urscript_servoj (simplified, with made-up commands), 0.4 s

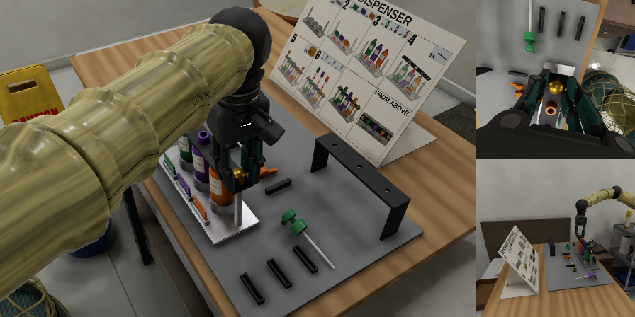R joints 125 44 59 102 -67 -80 -48, 740 -217 159, 0 0 -100, -99 -13 0, 33. Torso joints 515. Camera 592 -685 653, 22 69 -69, 95 -30 0
servoj([2.1880, 0.7597, 1.0246, 1.7837, -1.1613, -1.4004, -0.8296])
rq_move(181)
set_torso([0.515])

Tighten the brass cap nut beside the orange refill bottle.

servoj([2.1249, 0.7852, 1.1136, 1.7837, -1.2046, -1.4526, -1.6602])
